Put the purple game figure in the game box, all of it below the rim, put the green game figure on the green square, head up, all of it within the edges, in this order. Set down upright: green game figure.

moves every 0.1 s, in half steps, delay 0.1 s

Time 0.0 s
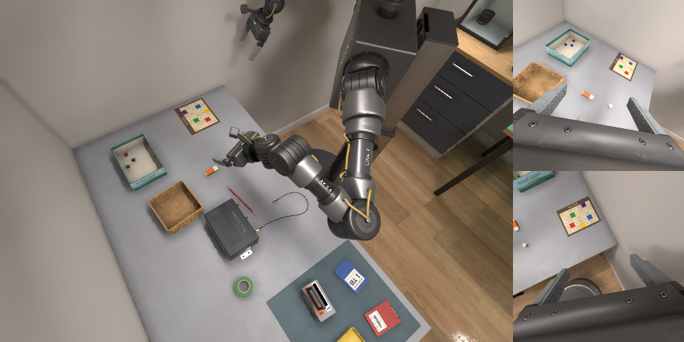C560 R496678498454589492466492594110e548577548 L482681375439562548559496581110e568659306

hold
E510500
E534500
E568499
E600499
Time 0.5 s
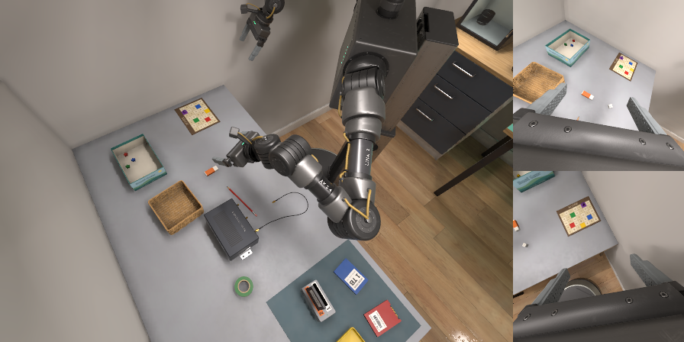C560 R496678498454589492467492594110e548577548 L482681375439562548559496581110e568659306

E619499
E623499
E607499
E577499
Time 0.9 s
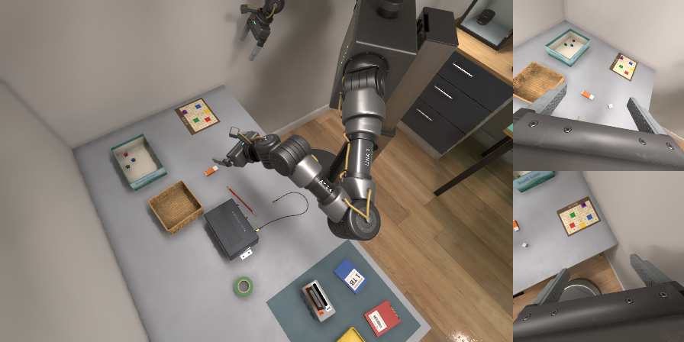C560 R496678498454589492467492594110e548577548 L482681375439562548559496581110e568659306

hold
hold
hold
hold
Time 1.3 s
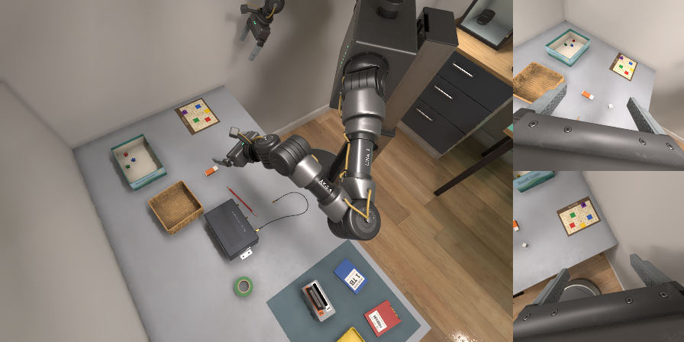C560 R496678498454589492467492594110e548577548 L482681375439562548559496581110e568659306

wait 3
B500500502
B500500507
B500500515
B500500524
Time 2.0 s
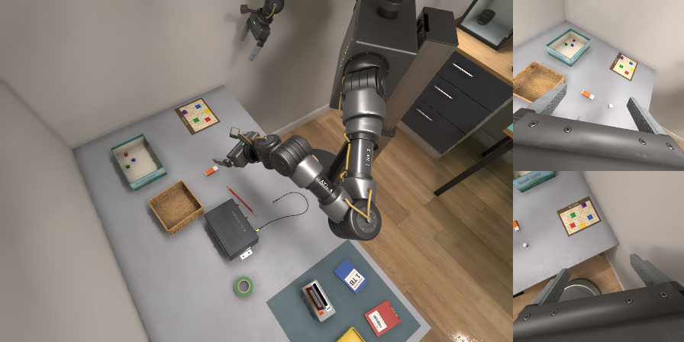C560 R496678498454589491466492594110e547577548 L482681375438563548559496581110e569659306

B500500532
R500500497 L502500496 B500500539
B500500546
B500500553
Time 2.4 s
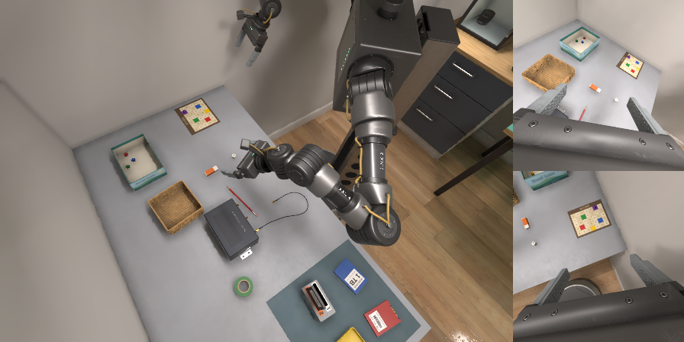C560 R492678487455589487458492590110e539577541 L490681363434563542551496586110e582659302

B500500560
R501498497 B500500565
L502500499 B500500570
B500500574
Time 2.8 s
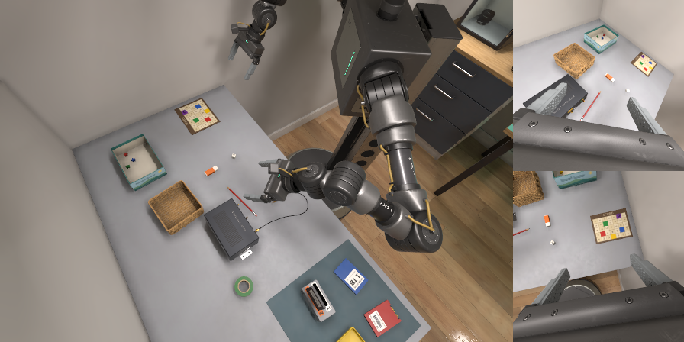C560 R489678464458589480443492582110e526577526 L507681342428563531536496593110e609660298

B500500579
B500500582
B500500583
L502498499 B500500585
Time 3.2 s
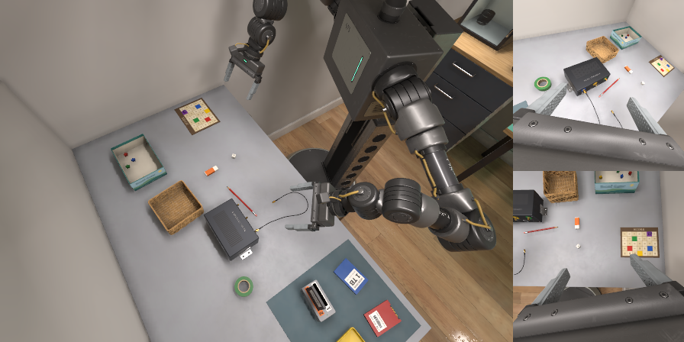C560 R489678435464589471426492567110e512577503 L535681320423563514514496599110e644660300

B500500586
B500500586
L500500502 B500500585
B500500583
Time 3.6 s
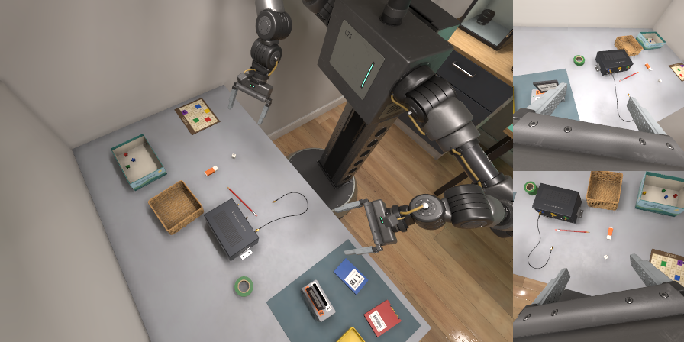C560 R498678403472589463412492546110e503577475 L572681303422562494489496599110e682660312

B500500582
B500500578
B500500573
B500500569
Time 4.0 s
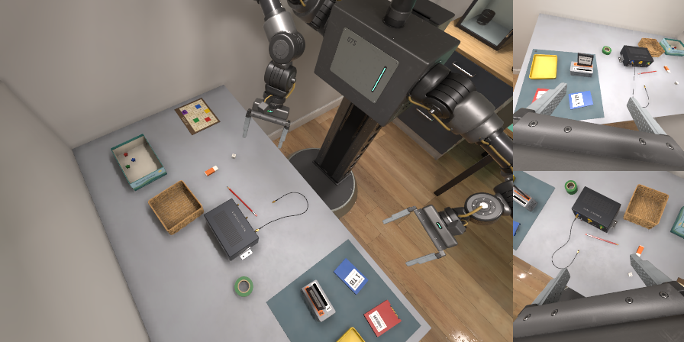C560 R514678376482589458403491524110e501577447 L608681297426562476466495594110e714660331

B500500564
B500500558
L497500501 B500500552
R499500502 B500500544
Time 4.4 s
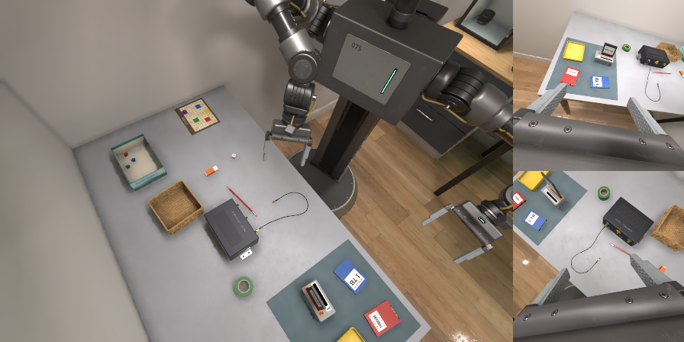C560 R530678358490589455400491505110e504577425 L639681298432562462448496585110e735660351

B500500536
R496500503 L497498501 B500500530
B500500522
R497500501 B500500514
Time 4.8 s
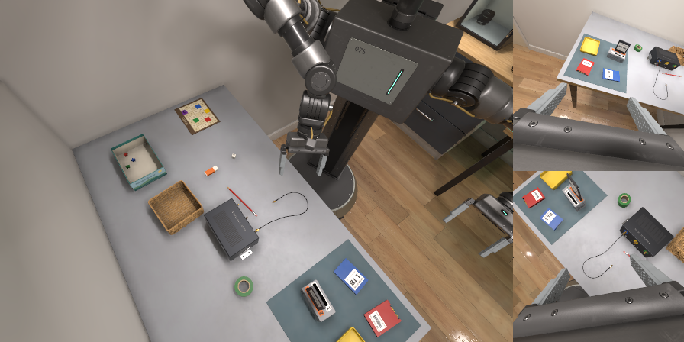C560 R542678349495589454401491494110e508577412 L656681301437562454439495579110e746660365

R497500501 L496500500
B507500500
B520500499
B534500500
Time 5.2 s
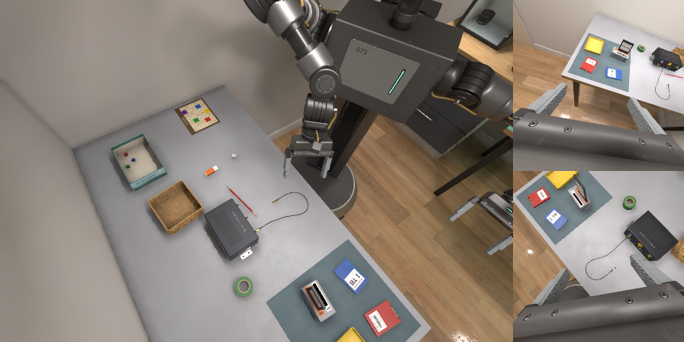C560 R544677347496589454401491491110e509577409 L659681302438562453437496577110e748659367

B546500500
B555500499
B561500499
B563500500
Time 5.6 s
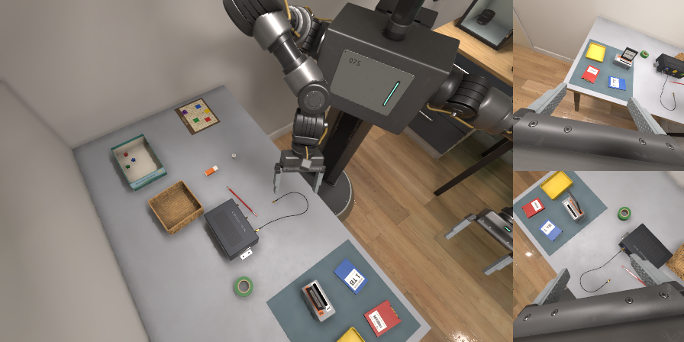C560 R534678331496589454401491491110e499577393 L650681286438562453437496577110e739659352

B561500500
B556500500
B548500500
B537500500
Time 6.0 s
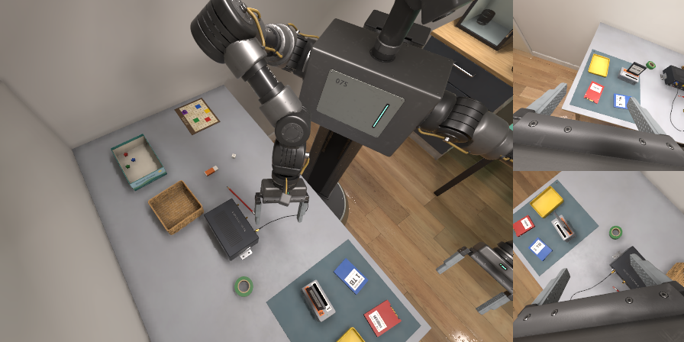C560 R521678308497589454401492491110e486577371 L636681263438563453437496578110e725659330

B523500500
hold
B501500497
B499500491
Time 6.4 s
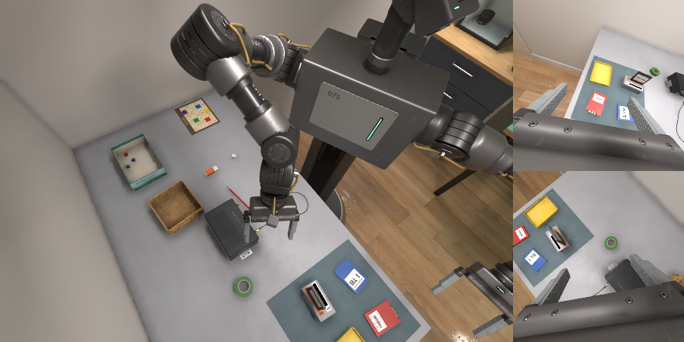C560 R515678298497589454401492491110e480577362 L630682254438563453437495577110e720659320

B500500484
B500500477
R495504497 B500500471
B500500465
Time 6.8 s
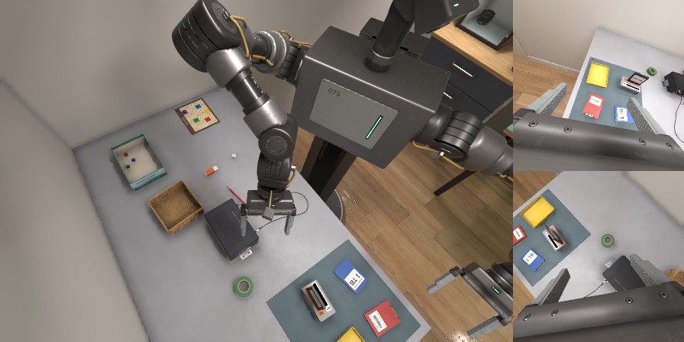C560 R511678302495589454400491495110e479577367 L625681253436562456440496580110e716659315

R500498504 B500500460
L499498502 B500500454
B500500449
L496500498 B500500443
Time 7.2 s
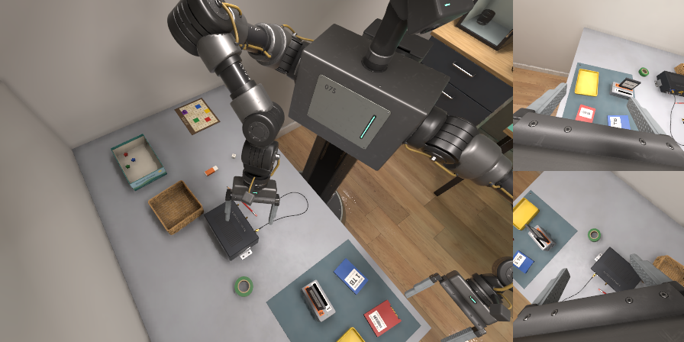C560 R500678312489589455401491507110e475577380 L607681250431562463450496586110e705659301

R497500501 B500500439
B500500434
B500500430
B500500427
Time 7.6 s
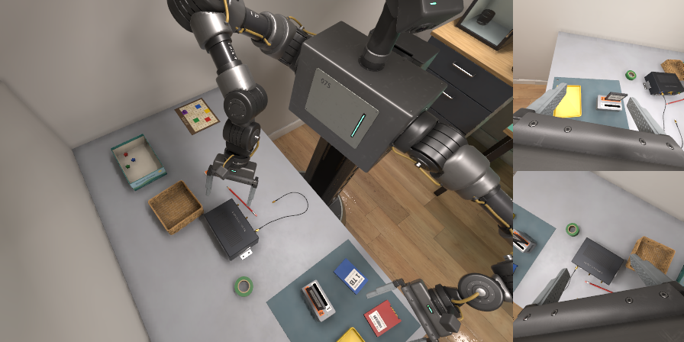C560 R484678330481589458403491524110e472577401 L578681249426562476466496594110e684659282

L498500502 B500500424
R500500502 B500500421
B500500417
B500500416
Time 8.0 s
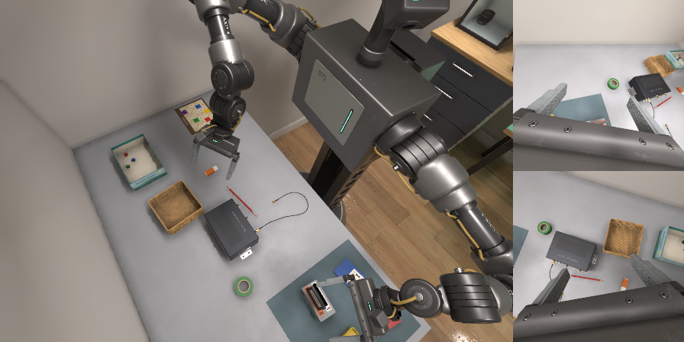C560 R470678355473589463411492545110e474577427 L544681256422562493488495599110e654659264

B500500413
B500500413
B500500411
B500500412
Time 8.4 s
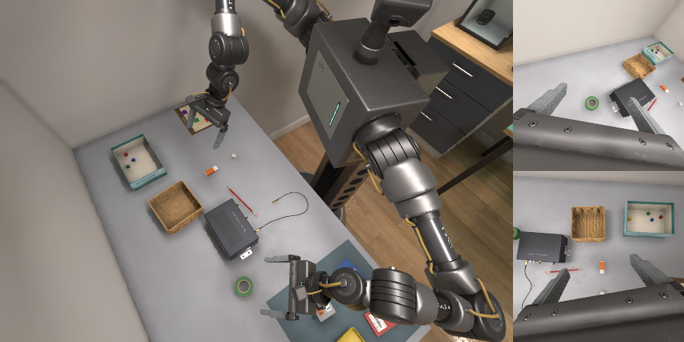C560 R461678387464589471425492566110e483577455 L508681272423563513513496599110e617659252

B500500412
B500500413
B500500414
B500500415
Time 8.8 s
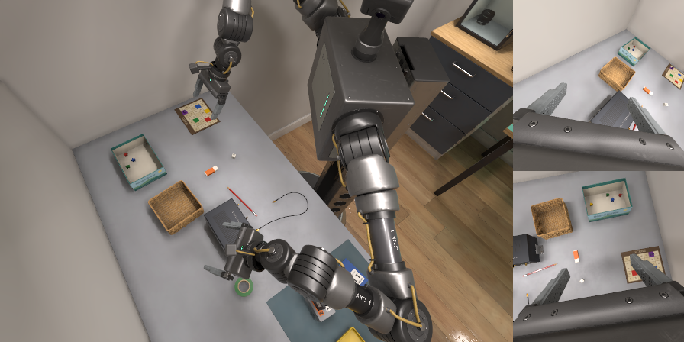C560 R461678420458589481445492583110e499577481 L476681298429563532538496593110e577659251

B500500418
B500500421
B500500424
B500500427
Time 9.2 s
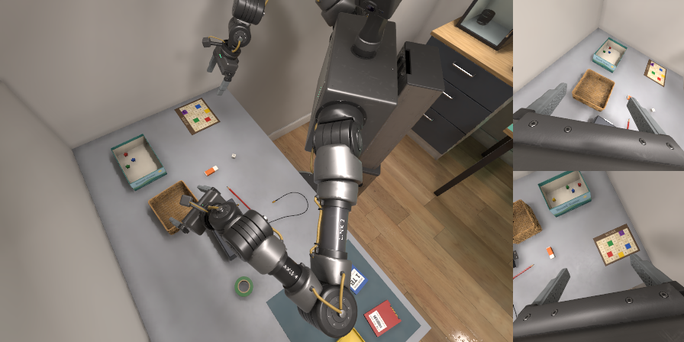C560 R468678451454589492466492594110e520577501 L453681328439563548559496581110e540659258

B500500431
B500500435
L501500498 B500500440
B500500446
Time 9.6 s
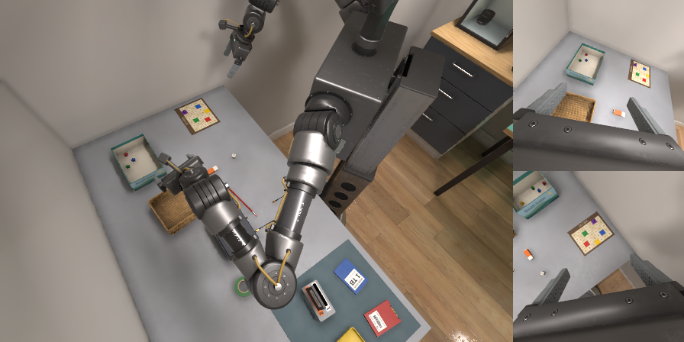C560 R480678475454589501486492599110e541577513 L440681358450563560574496567110e510659272

B500500450
B500500455
R498500499 B500500461
B500500467
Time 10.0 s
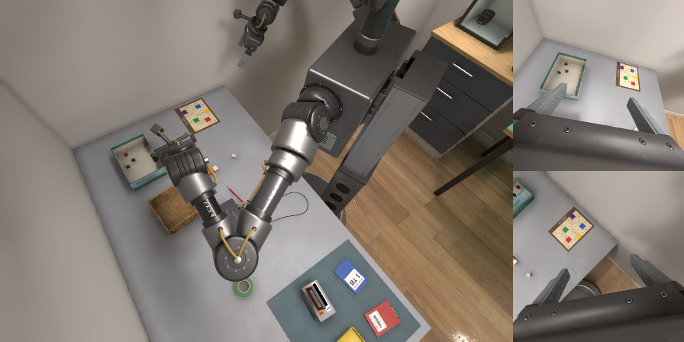C560 R491678491454589508501492600110e557577519 L435681381459563567583496555110e491659285

L501500498 B500500474
B500500480
B500500485
R499498497 L499498497 B500500492
